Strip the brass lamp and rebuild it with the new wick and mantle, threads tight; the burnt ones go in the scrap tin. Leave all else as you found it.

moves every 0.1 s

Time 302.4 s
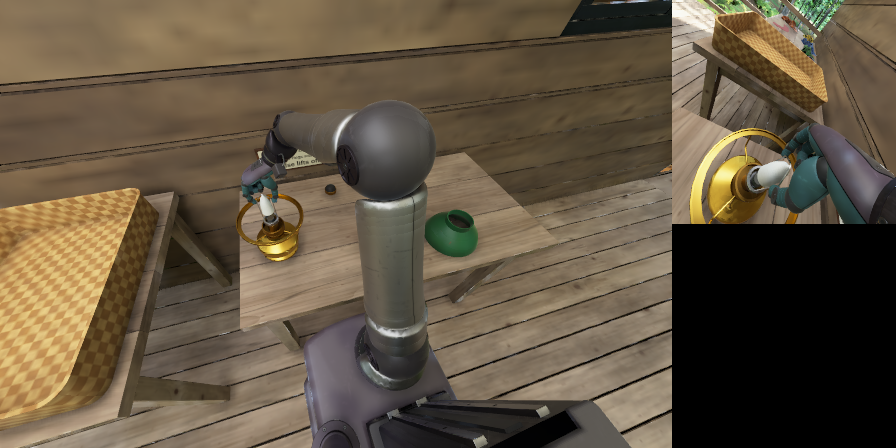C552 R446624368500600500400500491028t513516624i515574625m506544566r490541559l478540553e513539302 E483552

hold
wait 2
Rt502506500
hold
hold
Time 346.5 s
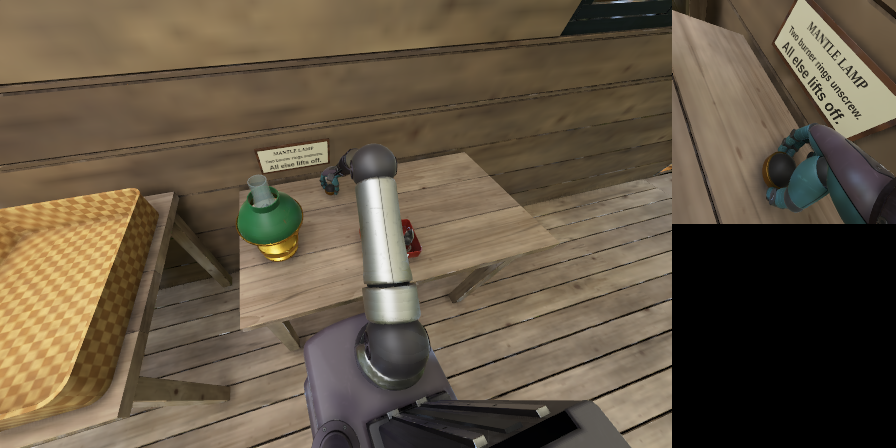C552 R494680440500600500427500568050t515512625i524577625m507577625r490540566l479539560e520581350 E483552

R500498499t501511498i500494499m499494498r500500497l501500497
R500493499t501514498
R500484499t501515498i499492499m500492499r500500497l501501497
R499470498500499500500m500491498r500500497
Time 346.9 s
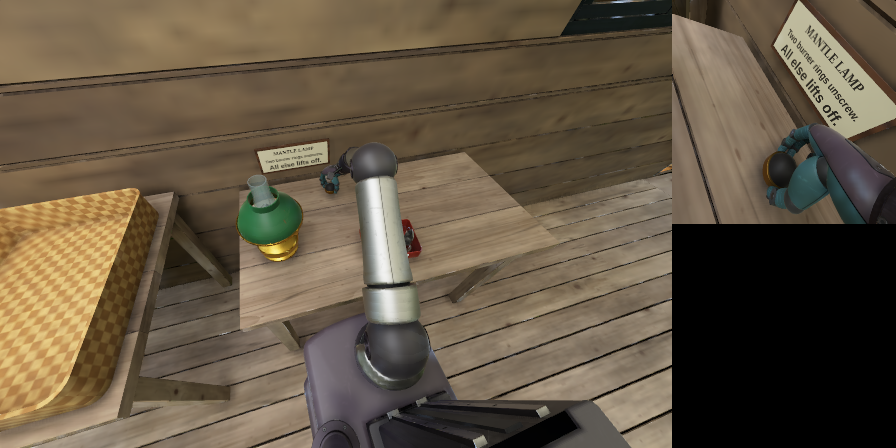C552 R494678440500600500426500568047t515514624i524576625m506576625r490540562l479540556e520580349 E483552

R498456495500498500500r500500497l500500498
R494441489500496500500t500515498r500500497l500500498
R490430483500494500500
R486424477500492500500r500501497l500501498e493461470
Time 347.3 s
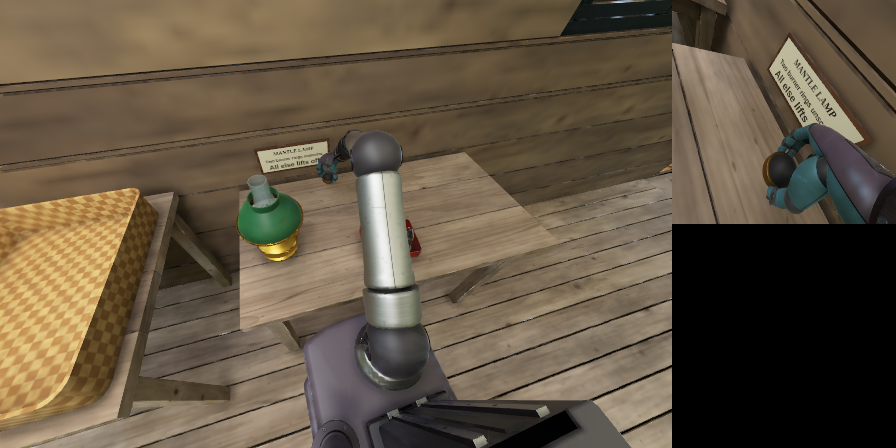C552 R492658437500600501423500564047t515514624i524576625m506576625r490540559l479540554e519570343 E483552

R483424471499491500500e492462467
R479426467499490500500e492463465
R477428463499490500500r499501499l500501498e494464463
R475431459500490500500e495466462
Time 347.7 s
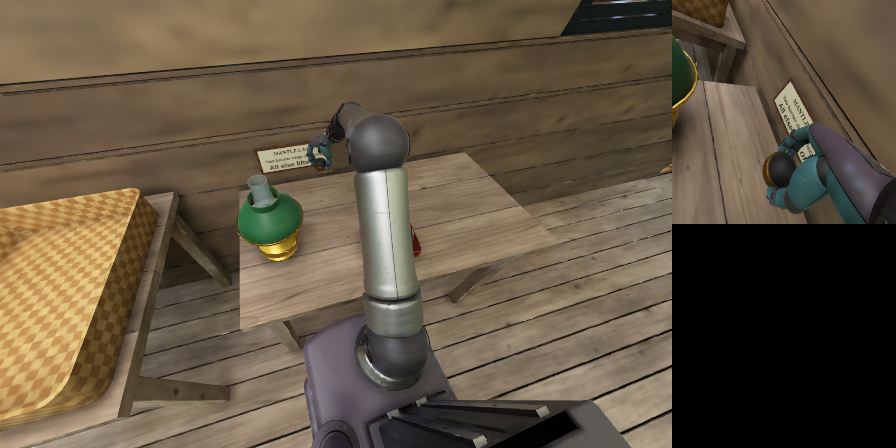C552 R485633426500600500416500555047t515514624i524576625m506576625r490541557l478541552e517557331 E483552

R474433457500491500500e496469460
R472435454500491500500r500502499e496472460
R471438452499491500500e497474460
R469440450499490500500
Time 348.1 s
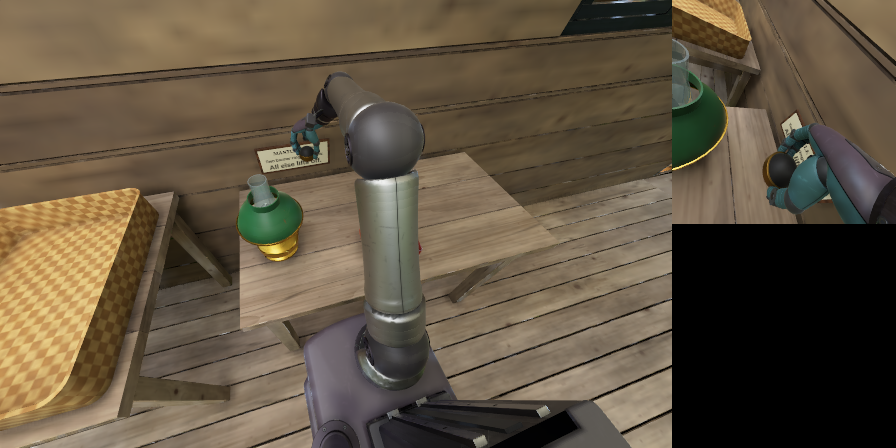C552 R475612411500600501411500546047t515514624i524576625m506576625r490543556l478541551e516546317 E483552

R468443448499490500500
R466446446499490500500
R465449443500491501500
R463454440500491500500
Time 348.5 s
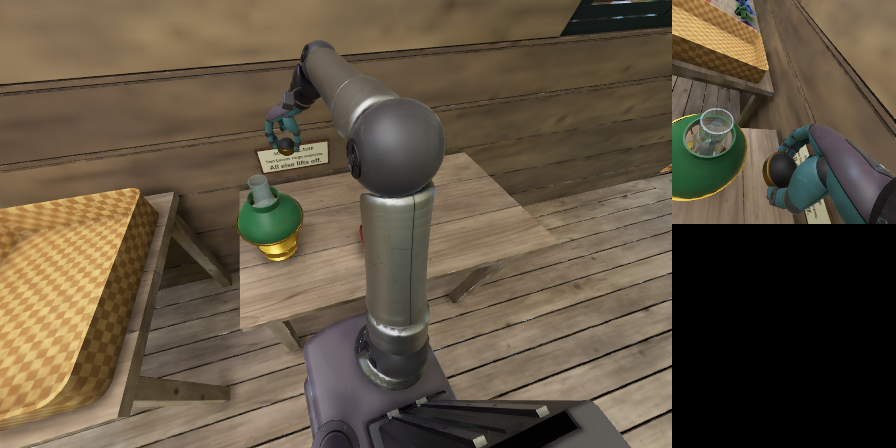C552 R463594393500600501407500536047t515514624i524576625m506576625r490543556l478541551e516539304 E483552

R463461438500491500500
R463474441499491500500
R467489446499493500500
R474510458499495500500
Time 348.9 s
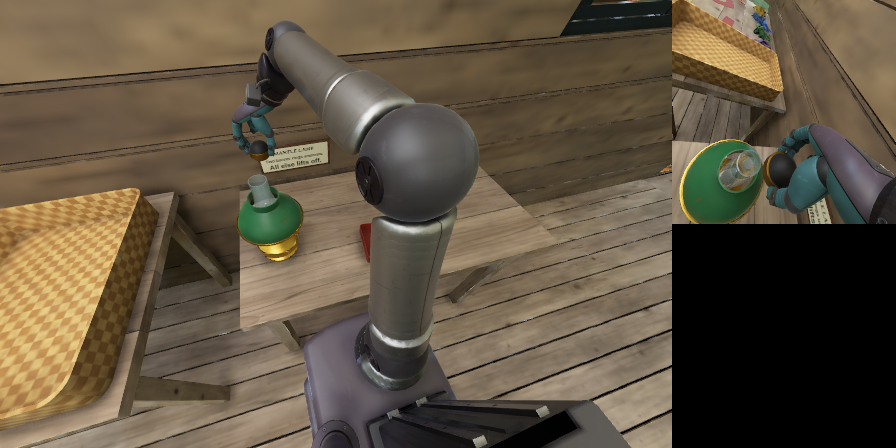C552 R450586374500600500404500527047t515514624i524576625m506576625r490543556l478541551e517535292 E483552

R483525470500497500500
R492531483500498501500t499515498i499492499m501492498
R497528492
R500518497
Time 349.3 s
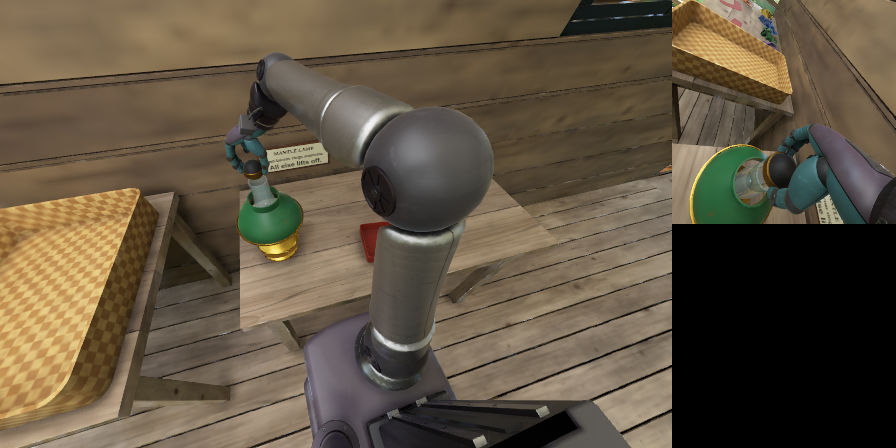C552 R447596368500600500403500524047t514514624i524576625m507576625r490543556l478541551e518535289 E483552

R501509499500500500500
hold
hold
hold
hold
Rt501515498
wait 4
R503499499
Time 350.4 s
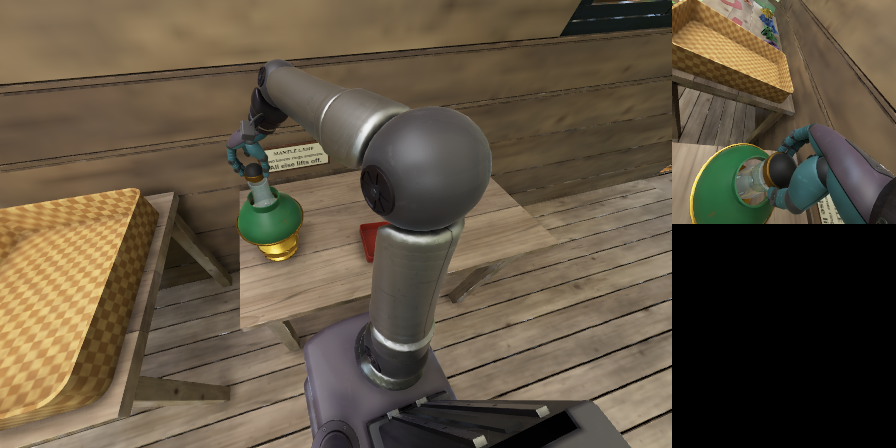C552 R447597368500600500403500524047t514514624i524575625m507576625r490543556l478541551e518535289 E483552

Rt502515498
hold
hold
hold
R501502499
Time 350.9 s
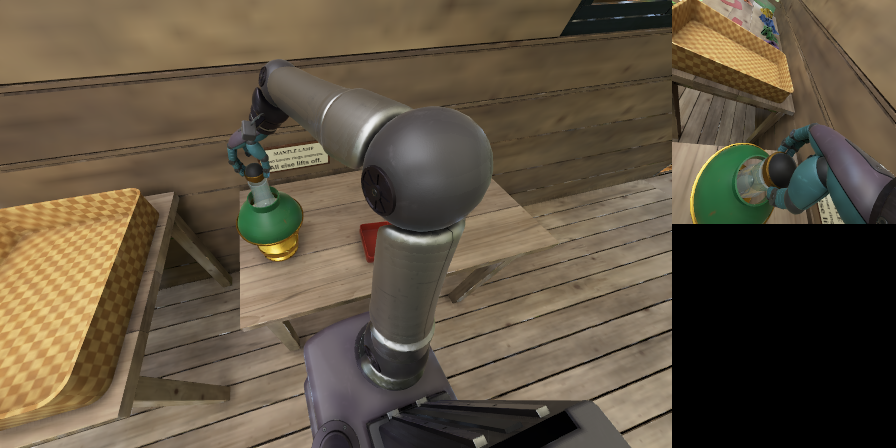C552 R447597368500600500403500524047t515514624i524576625m507576625r490543556l478541551e518535289 E483552

R501506500
R501508500
R501509499
R501508499
